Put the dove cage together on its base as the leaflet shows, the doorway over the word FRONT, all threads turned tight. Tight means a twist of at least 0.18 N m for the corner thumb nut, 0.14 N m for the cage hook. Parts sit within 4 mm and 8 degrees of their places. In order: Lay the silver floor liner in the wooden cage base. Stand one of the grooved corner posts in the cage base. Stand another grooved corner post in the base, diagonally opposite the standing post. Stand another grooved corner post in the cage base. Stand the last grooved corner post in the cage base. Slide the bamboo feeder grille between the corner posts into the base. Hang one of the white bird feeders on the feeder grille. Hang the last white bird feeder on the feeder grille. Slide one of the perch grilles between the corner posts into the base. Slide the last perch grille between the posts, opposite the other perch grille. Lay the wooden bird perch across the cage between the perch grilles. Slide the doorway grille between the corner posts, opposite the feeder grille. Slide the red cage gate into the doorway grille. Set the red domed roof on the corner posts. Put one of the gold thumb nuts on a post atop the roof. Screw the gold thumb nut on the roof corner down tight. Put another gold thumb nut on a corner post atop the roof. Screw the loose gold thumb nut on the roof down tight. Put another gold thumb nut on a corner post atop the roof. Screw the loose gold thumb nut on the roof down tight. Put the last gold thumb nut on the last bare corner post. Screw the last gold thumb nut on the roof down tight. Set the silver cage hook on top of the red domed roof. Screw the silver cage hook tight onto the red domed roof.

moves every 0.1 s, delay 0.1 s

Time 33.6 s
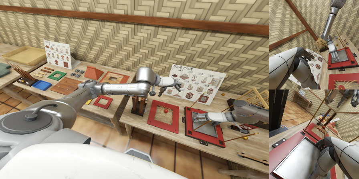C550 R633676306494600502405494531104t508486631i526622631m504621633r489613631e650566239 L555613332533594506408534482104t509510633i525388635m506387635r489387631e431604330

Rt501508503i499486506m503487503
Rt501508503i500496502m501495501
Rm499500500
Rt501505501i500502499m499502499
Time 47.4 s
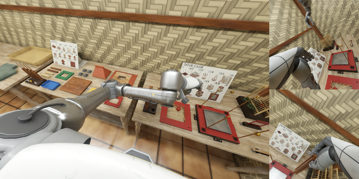C550 R694558329492600495530508595018t516536636i526570637m507569637r489581631e645512232 L577603322532594513413534465104t509510633i525388635m506387635r489387631e463603330

R498498499
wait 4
R497498499 L498499500
R496498499 L497499500
R496498499 L497499500
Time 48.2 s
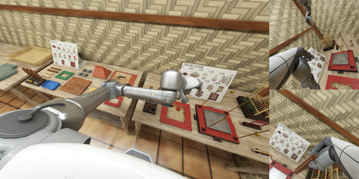C550 R694558329492600495530508595018t516536636i526570637m507569637r489581631e645512232 L577603322532594513413534465104t509510633i525388635m506387635r489387631e462603330

hold
hold
R498500499501500500500
R497501498502500500500
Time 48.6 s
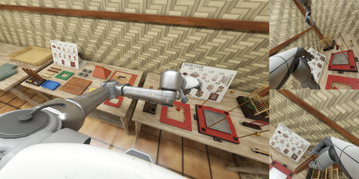C550 R693558329492600495530507595018t516536636i526570637m507569637r489581631e645511231 L577603322532594513413534465104t509510633i525388635m506387635r489387631e462603330

R497502498502500499500
R498502498
hold
hold
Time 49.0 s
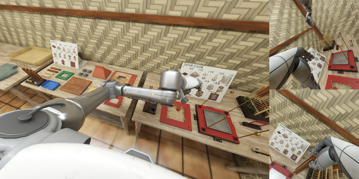C550 R693560329492600497530505595018t516536636i526570637m507569637r489581631e646512230 L577603322532594513413534465104t509510633i525388635m506387635r489387631e462603330

hold
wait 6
R498500499
R498502500
R498503500
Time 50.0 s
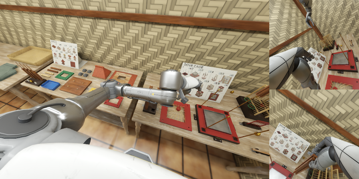C550 R693560329492600497530505595018t516536636i526570637m507569637r489581631e646512229 L577603322532594513413534465104t509510633i525388635m506387635r489387631e462603330

R499503500
R499503500
R498503500
R497503499
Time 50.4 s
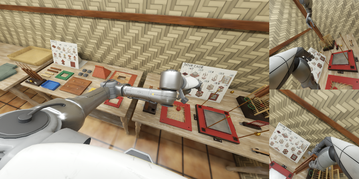C550 R693562329492600497530505595018t516536636i526570637m507569637r489581631e646513230 L577603322532594513413534465104t509510633i525388635m506387635r489387631e462603330

R498503499
R498503499
R498503499
R498503498
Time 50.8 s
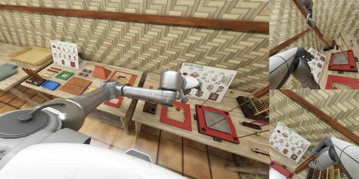C550 R693564329492600497530505595018t516536636i526570637m507569637r489581631e646514230 L577603322532594513413534465104t509510633i525388635m506387635r489387631e462603330

R498503498
R498503499
R498503499
R498504499
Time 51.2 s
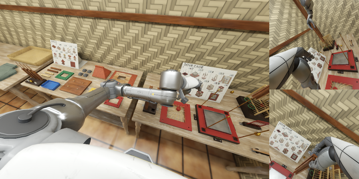C550 R693566329492600497530505595018t516536636i526570637m507569637r489581631e647514230 L577603322532594513413534465104t509510633i525388635m506387635r489387631e462603330

hold
R499499499
hold
R497495499
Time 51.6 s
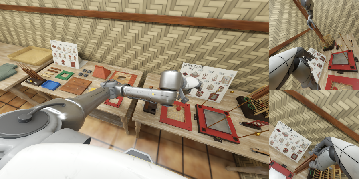C550 R694567329492600497530505595018t516535636i526569637m507569637r489581631e647515230 L577603322532594513413534465104t509510633i525388635m506387635r489387631e462603330

hold
hold
hold
R498492499
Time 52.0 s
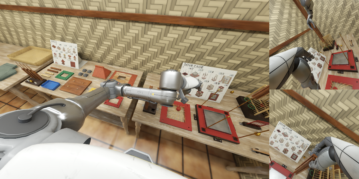C550 R693566329493600497530505595018t516535636i526569637m507569637r489581631e647514230 L577603322532594513413534465104t509510633i525388635m506387635r489387631e462603330

R498484499501499500500
R498479498
R498481498
hold
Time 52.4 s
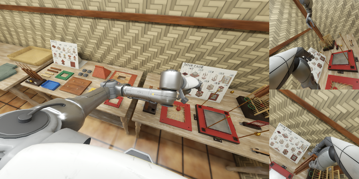C550 R693561329492600498529504596018t516535636i526569637m507569637r489581631e646513229 L577603322532594513413534465104t509510633i525388635m506387635r489387631e462603330

hold
hold
hold
hold
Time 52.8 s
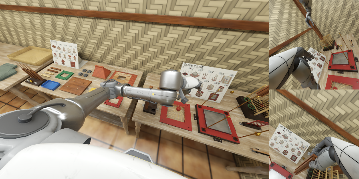C550 R693559329492600498529504596018t516535636i526569637m507569637r489581631e646513230 L577603322532594513413534465104t509510633i525388635m506387635r489387631e462603330

hold
hold
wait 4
R498500499
R498502499
